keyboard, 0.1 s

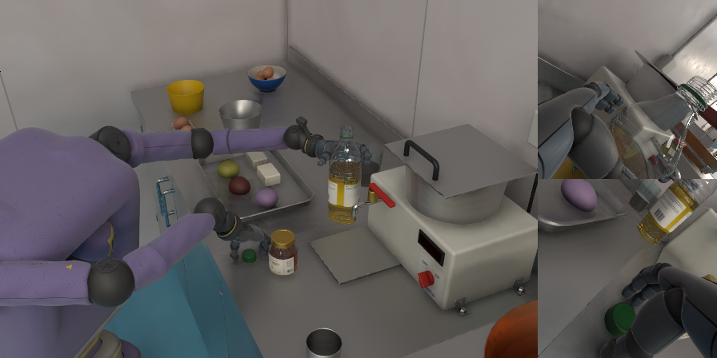R -81 962 1133, 0 100 1, 88 -1 47, 60, tips 17 2 106, 26 78 107, 7 78 107. L 169 810 1313, 13 1 -99, -99 0 -13, 83, tips 17 23 97, 26 -104 100, 7 -104 100. Camera 978, -2 55 84, 100 4 0

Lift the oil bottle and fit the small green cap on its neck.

R> d1 x8 thumb 0 10 0 index 0 -6 -1 middle 0 -4 0 L> d1 s2
